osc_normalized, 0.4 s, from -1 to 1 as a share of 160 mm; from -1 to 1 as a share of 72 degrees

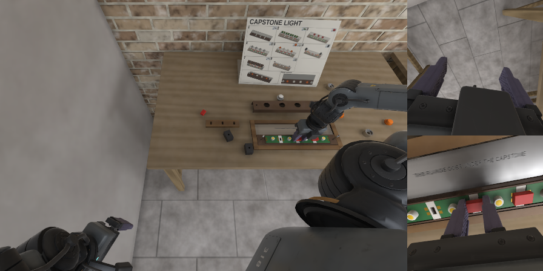R 80 -590 867, 0 -2 -100, -78 -62 1, 27. L 342 116 1077, 0 -1 -100, 20 -98 1, 94. Base. Head -52 63. Camera 200 -52 1568, 28 -36 -89, -79 -62 0

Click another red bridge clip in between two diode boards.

[0.000, 0.000, -0.042, 0.000, 0.000, 0.000, 1.00, -0.001, -0.003, -0.007, 0.000, 0.000, 0.000, -1.00, 0.000, 0.000, 0.000, 0.000, 0.000]
